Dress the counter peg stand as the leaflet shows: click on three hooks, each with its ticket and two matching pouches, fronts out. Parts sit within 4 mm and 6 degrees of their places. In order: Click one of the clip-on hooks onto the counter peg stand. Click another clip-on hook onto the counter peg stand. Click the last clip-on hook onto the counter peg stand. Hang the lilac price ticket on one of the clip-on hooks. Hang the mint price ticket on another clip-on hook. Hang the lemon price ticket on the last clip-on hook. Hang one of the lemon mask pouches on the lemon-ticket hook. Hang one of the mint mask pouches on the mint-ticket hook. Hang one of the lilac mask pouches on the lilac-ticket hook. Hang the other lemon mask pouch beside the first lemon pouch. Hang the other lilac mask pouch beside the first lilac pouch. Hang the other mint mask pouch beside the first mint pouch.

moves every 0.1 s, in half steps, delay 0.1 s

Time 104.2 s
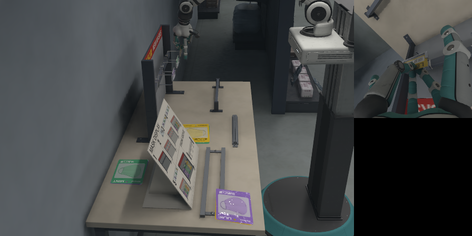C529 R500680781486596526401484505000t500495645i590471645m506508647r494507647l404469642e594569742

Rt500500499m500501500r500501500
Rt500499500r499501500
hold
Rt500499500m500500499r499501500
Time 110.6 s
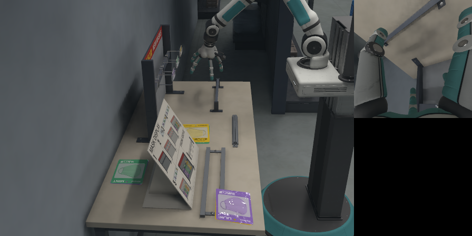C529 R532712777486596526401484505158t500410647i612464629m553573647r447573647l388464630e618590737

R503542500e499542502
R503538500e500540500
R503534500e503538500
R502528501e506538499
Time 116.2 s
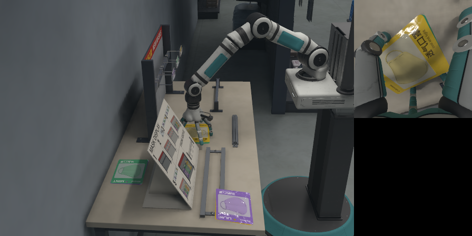C529 R512759682500600500400500505150t500417647i613463629m549567647r451567647l390464632e589632704

Rt500502500i496501504m499499500r501499500l500500499
Ri496501503l498499498
Rt500502500
Rm499499500r501499500l497499497
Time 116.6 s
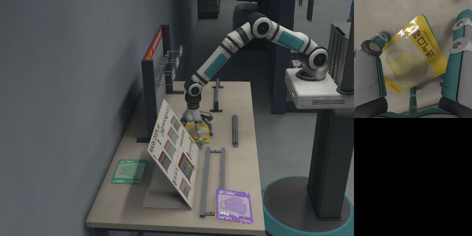C529 R512759682500600500400500505149t500417647i607465633m548567647r452567647l393465635e589632704

Rt500502501r501498501
R500490503t500503501i499500501m499498501l498499498
R500480503i498501502
R503460502
R503442502i498501502m499498500r501498500l497499498
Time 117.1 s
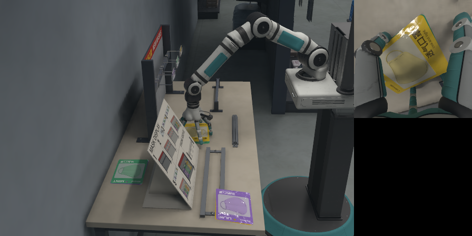C529 R512755682500600500400500505147t500418647i606466635m548566647r452566647l394465636e590630704

R502426501
R502428501
R503452502
Rt500503500l500501500
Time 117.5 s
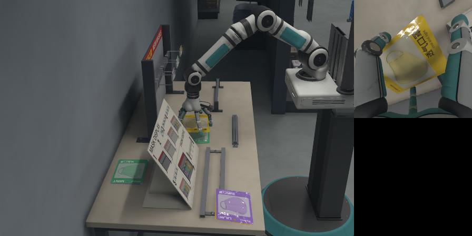C529 R512742682499600500400499505146t500418647i605466636m548565647r453566647l392465634e595623705

hold
Rr501498500l502501501
Rm499498500l503501502
hold
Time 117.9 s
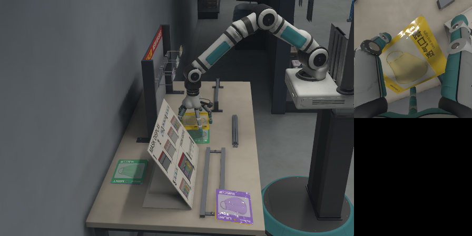C529 R512742682500600500400500505145t500419647i605466636m547565647r453565647l394466635e595623705

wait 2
R502476501t500503501m499498501r501497501
R502454501
R502446501
R502456501
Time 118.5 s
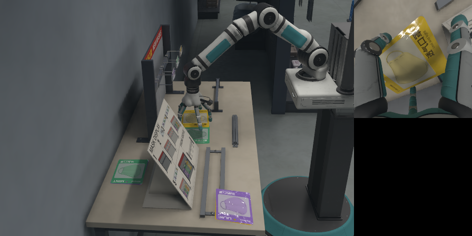C529 R512736682500600500400500505144t500420647i605466636m547565647r453564647l395466636e597620706

R503474502
hold
hold
hold
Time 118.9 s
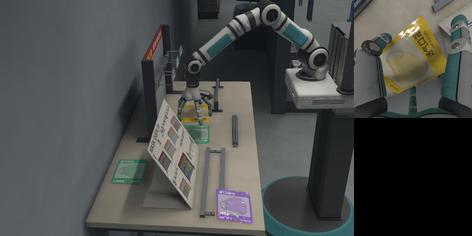C529 R512731682500600500400500505143t500420647i605466636m547564647r453564647l395466636e598619706

B499498500
B497490500
B495480500
B492469501
B489460501
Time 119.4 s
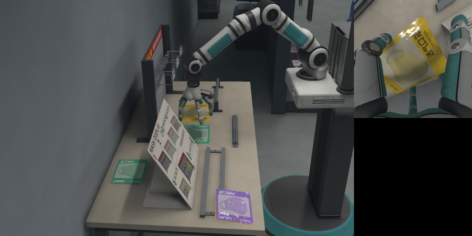C529 R514731690500600500400500504143t500421647i605466636m547564647r453564647l395466636e601619714

B487452501
R502498501 B485445501
B484440501
B483437501
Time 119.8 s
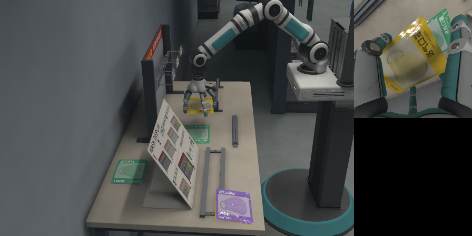C529 R522731712500600500400500504142t500421647i605466636m547564647r453564647l395466636e609619737

B483436501
B483436501
B483438501
Rt500502500r502499500 B484441501
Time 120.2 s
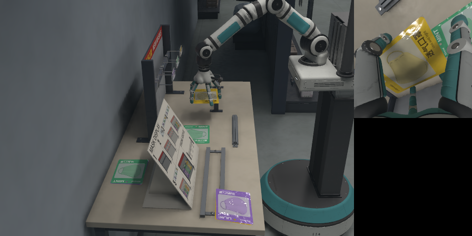C529 R531731739500600500400500504142t500421647i605466636m547564647r453564647l395466636e617619763

B486447501
Rm499499500 B488454501
B490463501
Rr501498501 B492472501
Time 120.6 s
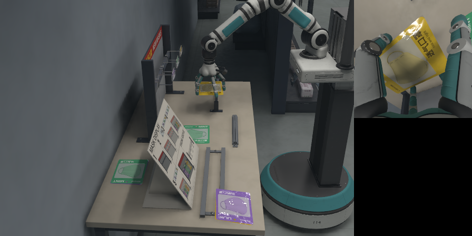C529 R538731759500600500400500504141t500421647i605466636m546563647r454564647l395466636e624620783

B495483500
B498493500
hold
hold
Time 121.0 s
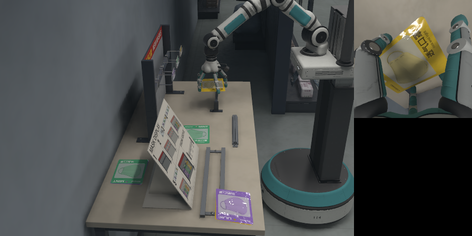C529 R539732763500600500400500503141t500421647i605466636m546563647r454564647l395466636e625620788

hold
hold
hold
hold
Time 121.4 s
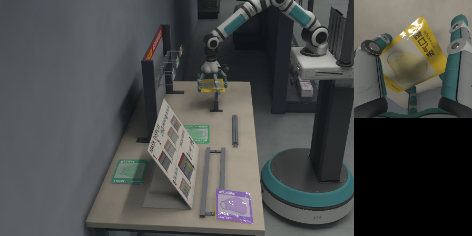C529 R539731763500600500400500503141t500421647i605466636m546563647r454564647l395466636e626619788

hold
R500490503505496503500
R497482505510490510500
R495474506517486514500
